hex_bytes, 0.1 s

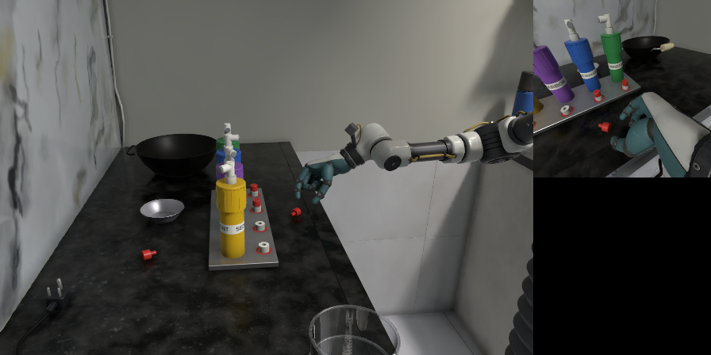R 102 465 1022, -41 74 -53, -79 0 62, 21, tips 15 22 125, 15 72 126, 6 43 74, -10 40 66, -21 39 59. Base. Camera 503, 0 37 93, 100 0 0

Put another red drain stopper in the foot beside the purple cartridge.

81E80B864800800800E648008008008008008008017FD7F180080C7F6800800800800800800
